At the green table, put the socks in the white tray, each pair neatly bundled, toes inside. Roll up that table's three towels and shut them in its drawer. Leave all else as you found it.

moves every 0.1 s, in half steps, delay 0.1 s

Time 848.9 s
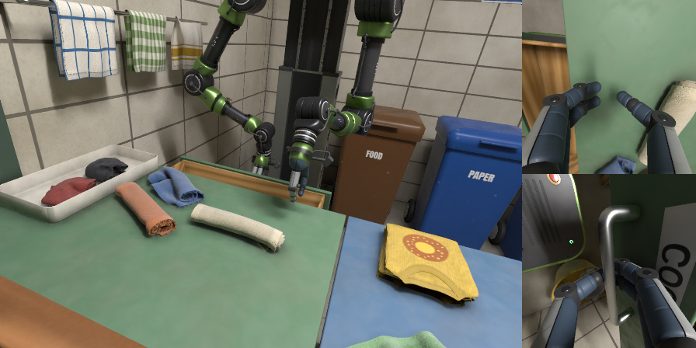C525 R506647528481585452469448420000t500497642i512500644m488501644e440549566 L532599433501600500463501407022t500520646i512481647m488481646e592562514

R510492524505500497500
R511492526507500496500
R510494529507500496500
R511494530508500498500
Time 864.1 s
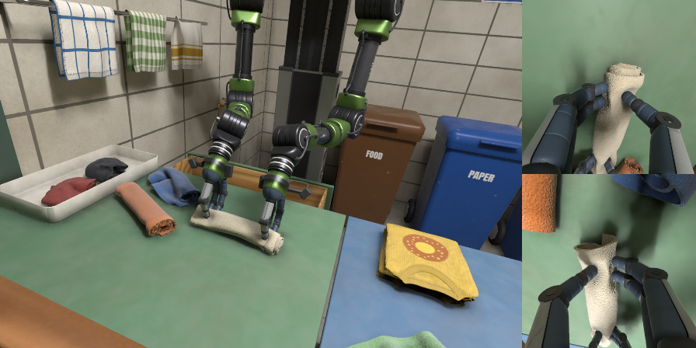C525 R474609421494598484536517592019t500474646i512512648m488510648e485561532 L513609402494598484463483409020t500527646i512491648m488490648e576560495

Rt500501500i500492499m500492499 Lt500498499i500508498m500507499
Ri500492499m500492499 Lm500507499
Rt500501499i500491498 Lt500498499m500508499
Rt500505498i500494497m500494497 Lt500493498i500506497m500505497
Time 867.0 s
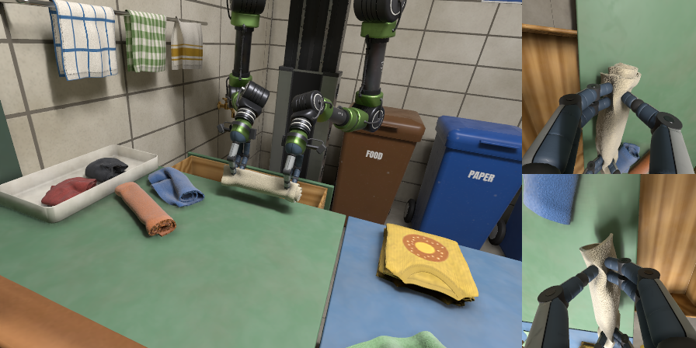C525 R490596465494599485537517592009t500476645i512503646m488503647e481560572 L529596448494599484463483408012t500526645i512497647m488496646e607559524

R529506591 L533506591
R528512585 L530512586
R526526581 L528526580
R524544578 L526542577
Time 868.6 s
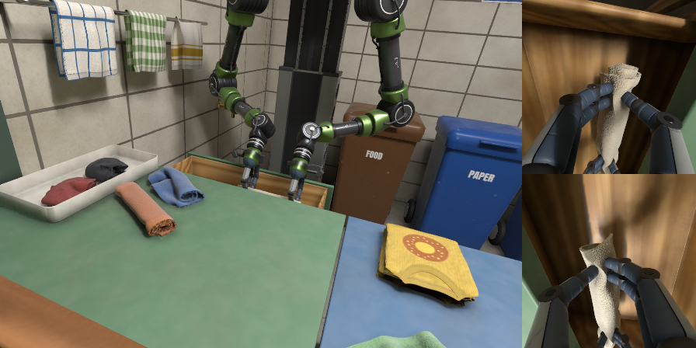C525 R498629492494599485537516592009t500476645i512503646m488503647e463553585 L538630475494599485463484408012t500526645i512497647m488496646e628553520

hold
hold
hold
hold
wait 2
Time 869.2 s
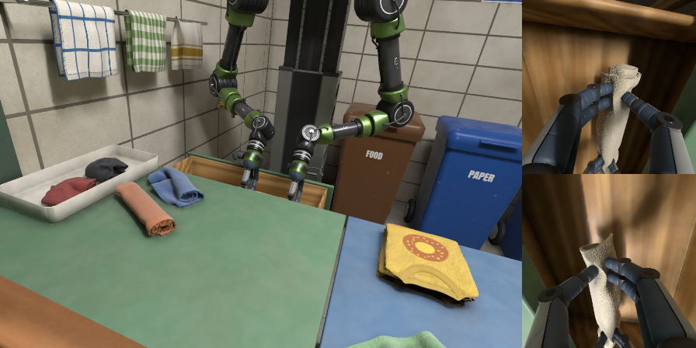C525 R498631492494599485537516592009t500476645i512503646m488503647e463553585 L538631475494599485463484408012t500526645i512497647m488496646e628553520

L502500499498500501500
R497500499496500502500 L501500497495500503500
R495498494489500505500 L497498495489500505500
R493498490481500507500 L495498489481500507500
R490498485474500511500 L492498484474500511500
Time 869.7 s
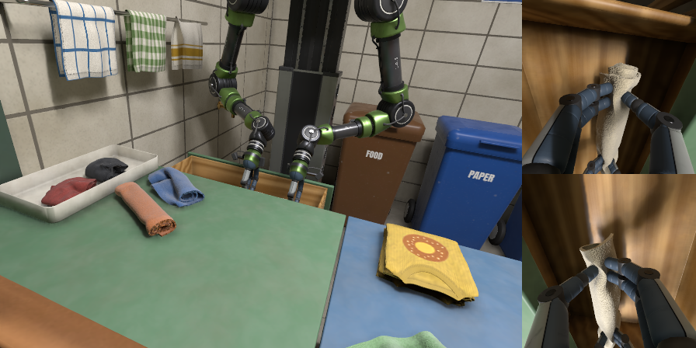C525 R498630491492598480536521591009t500476645i512503646m488503647e462553584 L538630474492598480464479409012t500526645i512497647m488496646e628553519

R486500482468500512500 L490500480468500512500
R485502480463500515500 L489502479463500515500
R485504479461500516500 L486502478461500516500
R485506480461500516500 L487506480463500515500
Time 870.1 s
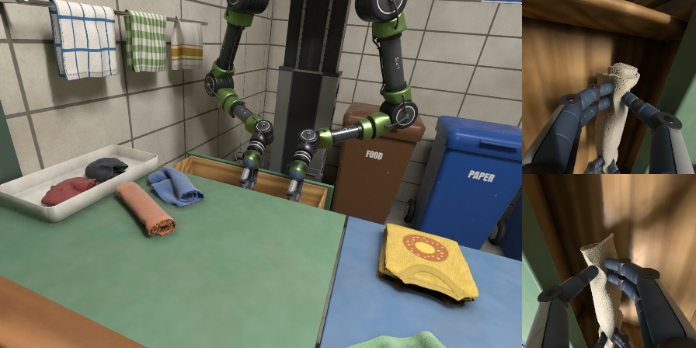C525 R496631487485592463534540585009t500476645i512502645m488502647e458552582 L536630470485592463466460415011t500525645i512497647m488496646e629553514

R486510482466500513500 L487510484467500515500
R489520492478500509500 L491520491476500510500
R494530501 L496530500488500506500m500507497
R498536510500500500500 L500536509500500500500
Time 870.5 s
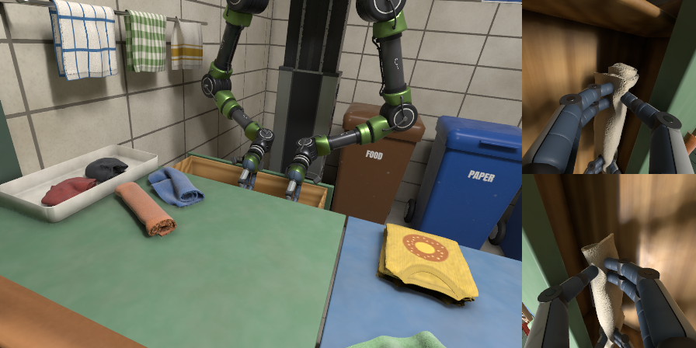C525 R494633485480584450531554578008t500476645i512502645m488502646e456553578 L534633468480584450469446422010t500525645i512498647m488497646e626554510

R504536516509500495500 L506536515509500495500
R506532521517500494500 L508532520519498493500
R508528525522500491500 L510528524524498490500
R508522525527500491500 L510522524526500489500
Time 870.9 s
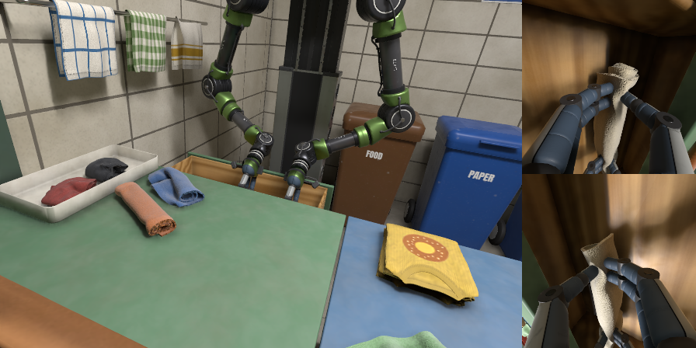C525 R495638487483588456533547582008t500477645i512502645m488502646e457554578 L535638471483588456467453418010t500524645i512498647m488497646e625555510

R507518523524500490500 L509518522524500490500
R507512519520500492500 L509512518519500493500
L506508512513500495500i500509496
hold
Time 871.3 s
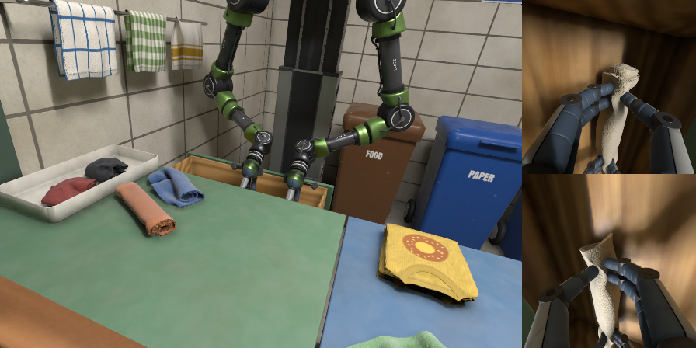C525 R496641491487593467534536587008t500477645i512502645m488502646e458553580 L536641474487593466465464413010t500524644i512498647m488496646e625555511

R500500504504500498500 L502500504
hold
hold
R500500500
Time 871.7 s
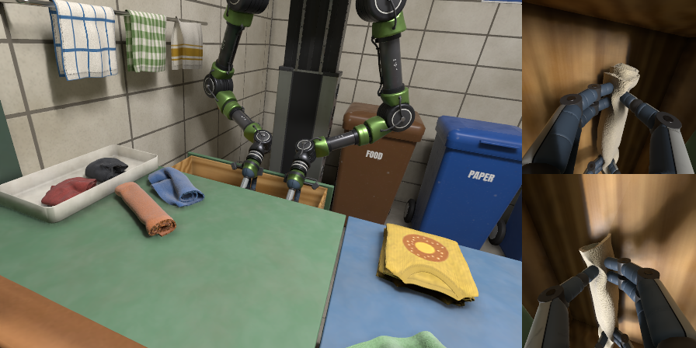C525 R496641491488594468535534587008t500477645i512502645m488502646e458553580 L536641475487594468465465413010t500524644i512498647m488496646e625555512

R500500500
R501502502 L503502501
R501504506 L503504505502500499500
R501506511504500498500 L503508510504500498500
R502510517506500499500 L504510516506500499500
R503514519508500498500 L506514520508500498500
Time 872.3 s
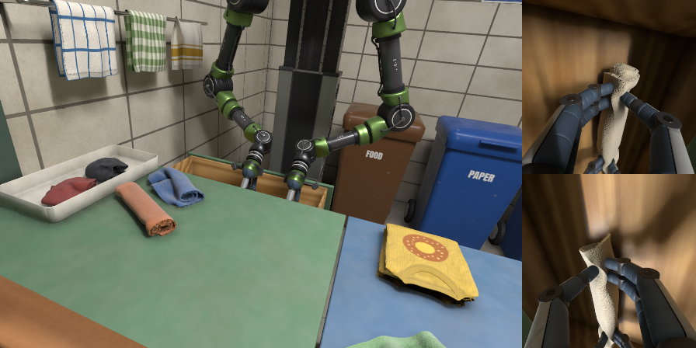C525 R496642492488594469535533588008t500477645i512502645m488502646e458553580 L536642475488594469465466413010t500524644i512498647m488496646e625555511

R504516521510500497500 L506514521510498497500
R504514521509500495500 L506514520509498495500
R503512519509500495500 L504512516509500495500
L502510513507500496500
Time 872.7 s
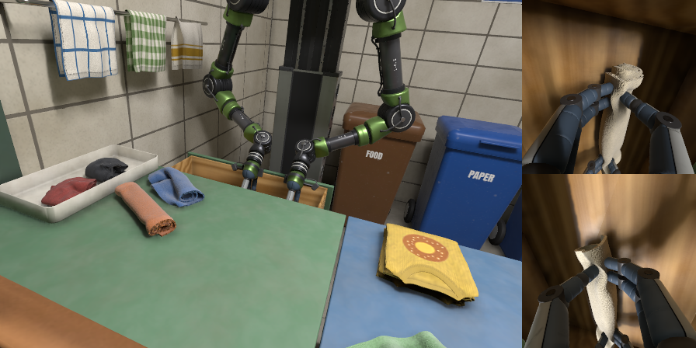C525 R497644495489596473535529589008t500477645i512502646m488502646e457553580 L537644479489596473465471411010t500524644i512498647m488496646e625555510

R500506509
hold
hold
hold
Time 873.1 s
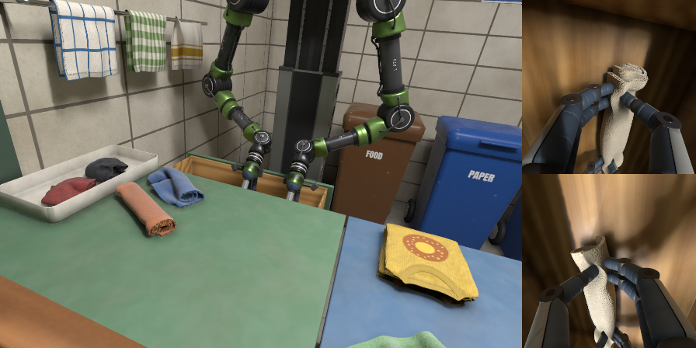C525 R497645497490596475535527590008t500477645i512502646m488502646e457553580 L537645480490596475464473410010t500524644i512498647m488496646e625555510

R497502495 L499502494
R494502488 L497502486500500500500
R490502476 L493502477498500501500
R486502469498500501500 L489502470
R485502463496500502500 L488502463496500502500
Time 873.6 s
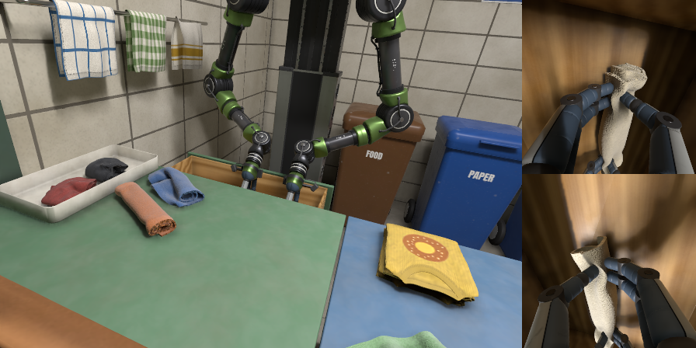C525 R496645494491596475535527590008t500477645i512502646m488502646e460553581 L536645478490596475464473411009t500523644i512498647m488496646e624555512

R484502464 L486502460496500502500
R485502467496500502500 L486502464
R488502472 L490502471
L494502480498500501500
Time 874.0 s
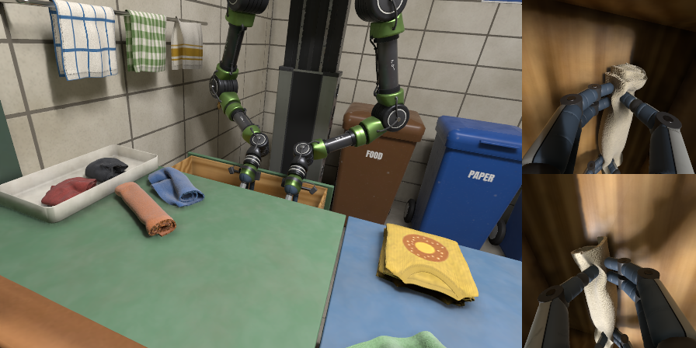C525 R494645489490596473535529589008t500477645i512502646m488502646e465554582 L534645472489596473464471411009t500523644i512498647m488496646e621556516

hold
hold
hold
hold
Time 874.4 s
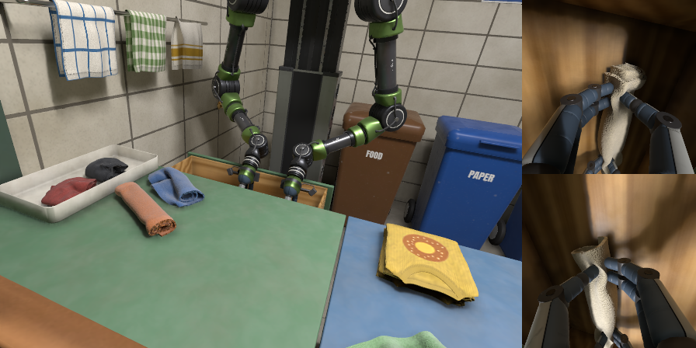C525 R493645487490596473535529589008t500477645i512502646m488502646e466555582 L533645470489596473464471411009t500523644i512498647m488496646e621556516

R496500493498502501500 L499502494498498501500
R495500489496502502500 L496502488496498502500
R492502484495500503500 L494502485495500503500
R492502484495500503500 L494502483494500501500
hold
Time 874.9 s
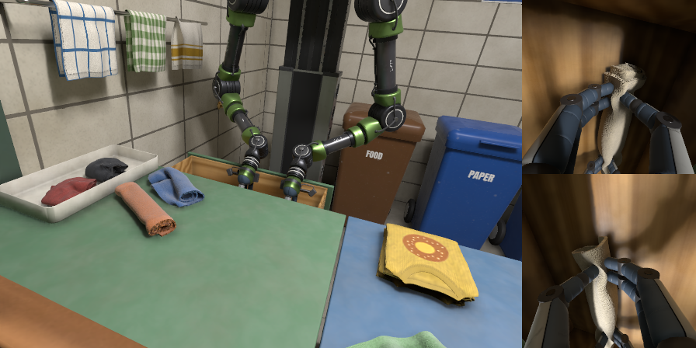C525 R493645485489595470535532588008t500477645i512502646m488502646e467555582 L533645469488595470465468412009t500524644i512498647m488496646e620557516

hold
hold
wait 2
R500498500t500508498i500496498m500494497 L502498499t500492498i500506496m500505497
R500496500t500505499i500505500m500504499 L502496499t500495500i500496499m500496499
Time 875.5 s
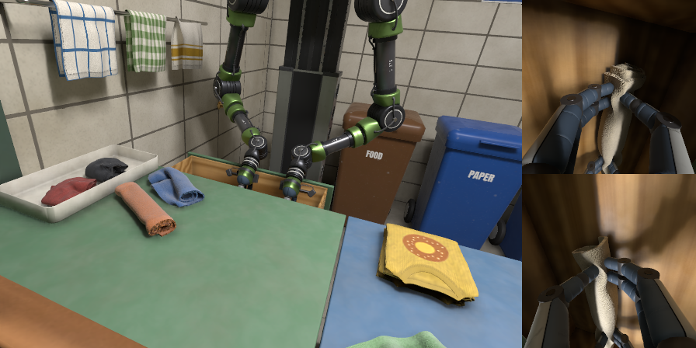C525 R492645485488595470535533588008t500477645i512502646m488502646e467555581 L532645468488594469465467412009t500524644i512498647m488496646e619557516

Rt500502500i500515501m500515500 Lt500498501i500484500m500486500
Rt500500501i500518501m500518500 Lt500499501i500482500m500484500
Ri500516500m500517500 Lt500500501i500484500m500485500
R501498502i500509500m500510500 L501498502
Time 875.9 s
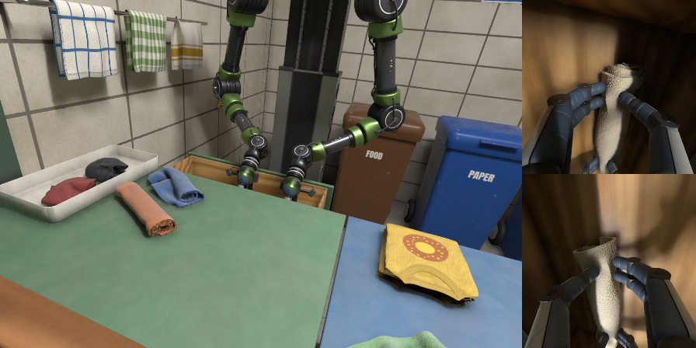C525 R492645485488595470535533588024t500478645i512519647m488519646e467555582 L533645468488594469465467412024t500522645i512481646m488481646e619557517

R502488504502500499500i500503500m500503500 L500488504503500501500i500497500m500497500
R505476509505500497500t500499500 L502476508506500499500
R507462514509500495500 L505462513510500497500m500502500
R508454520512500496500 L507454519512500496500
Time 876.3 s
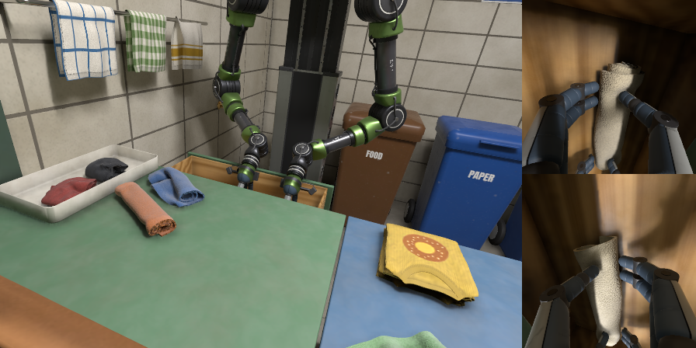C525 R493642486489595472535530589028t500477646i512522647m488522646e466554583 L533642469489595472465470411028t500523646i512478647m488478646e621556517

R509448522512500496500 L509448522511500495500
R509446522510500497500t500501500 L508446525509500495500
R508444520507500496500 L507444523509500495500
R507444519507500496500 L508446520508500498500
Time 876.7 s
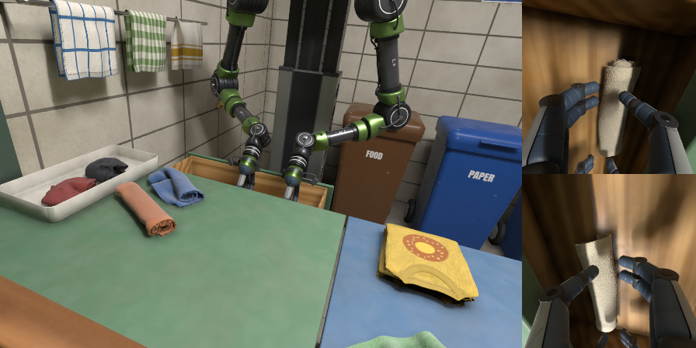C525 R494633489491597477536525590028t500477646i512522647m488522646e463552586 L534633473491597477464475410027t500523646i512478647m488479646e625555517

R506450517 L506450517506500499500
R506456515505500497500 L506458515504500498500
R505468511 L505468509504500498500
R502480508 L503480505
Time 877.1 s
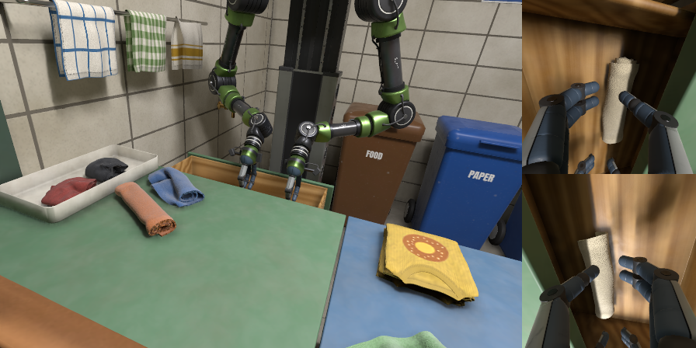C525 R495626492492598480536521591027t500478646i512522647m488522646e461551588 L535626475492598480464478409027t500523646i512478647m488479646e628553517

hold
L501496502
hold
hold
hold
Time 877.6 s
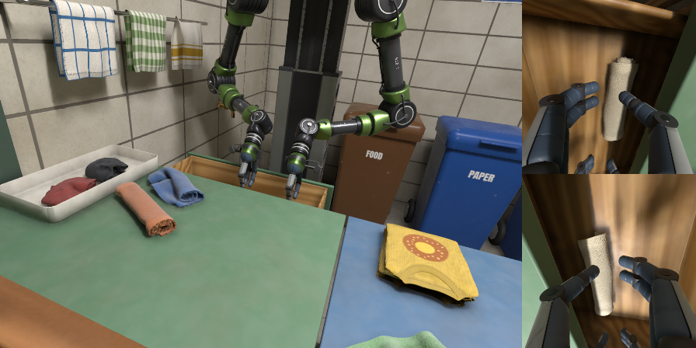C525 R495625492493598480536521591027t500478646i512522647m488522646e460550589 L536625475492598481464479409027t500523646i512478647m488479646e629553517

hold
R501500497
L499500498
hold
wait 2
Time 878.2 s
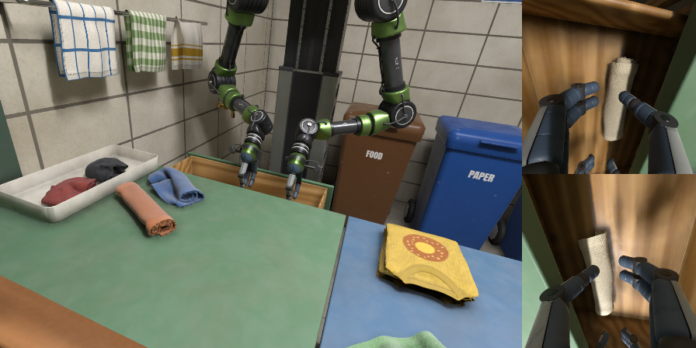C525 R495625492493598480536521591027t500478646i512522647m488522646e461551589 L535625475492598481464479409027t500523646i512478647m488479646e628553517

R500496500t500495500i500504500m500504500 L501496502t500504500i500496500m500496500
R501490502t500494500i500505500m500505500 L501490502t500506500i500495500m500494500
R501476502 L501476502t500505500
R500460504 L499460503
R500440504 L500440504
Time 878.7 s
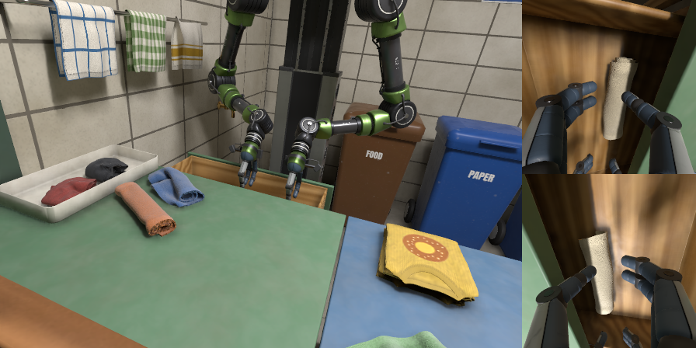C525 R495623492493598480536521591037t500472646i512526647m488526646e460550589 L535623475492598481464479409037t500528646i512474647m488474646e629553517

R499422503 L499422503
R493412499 L494412501
R486408494 L485408492
R462410474 L460412471
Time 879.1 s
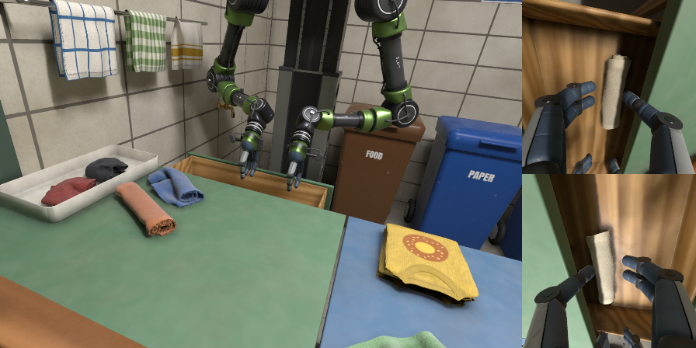C525 R495610492493598480536521591038t500472646i512527647m488527646e460549592 L535610476492598481464479409038t500528646i512473647m488473646e630552517

R440416454 L435416448
R419432438 L411430427
R405446429 L398446415
R402466431499502503500 L395466414500504500500
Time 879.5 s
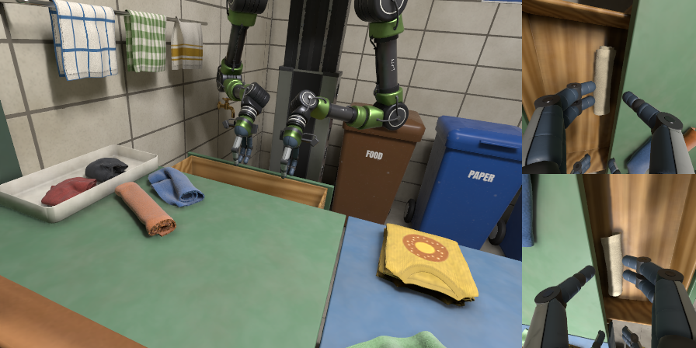C525 R486598485493598481536520591038t500472646i512527647m488527646e476551595 L524598468492598481464479409038t500528646i512473647m488473646e614558518

R405478434499506503500 L396480416500508500500
R409490441499512503500 L396488421498514501500
R411494445498518501500 L395492422498518501500
R412494446500526500500 L393494422498524501500
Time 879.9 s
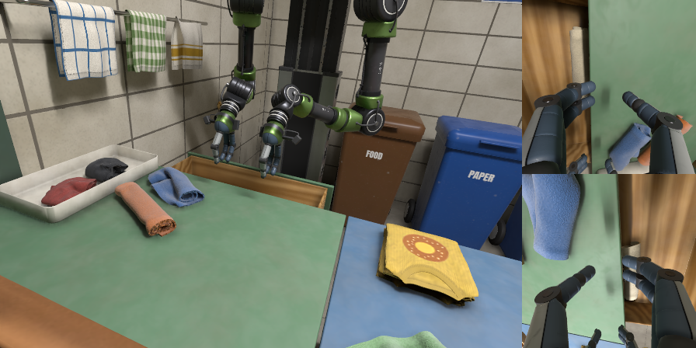C525 R470594475492598481540521589038t500472646i512527647m488527646e489556585 L507594454492598481460480411038t500528646i512473647m488473646e594562512

R411494449500530500500 L391494423500528500500
R411494449501532502500 L388496422500532500500
R412496451501534502500 L388496422500534500500
R412496451501534502500 L389496424499534503500
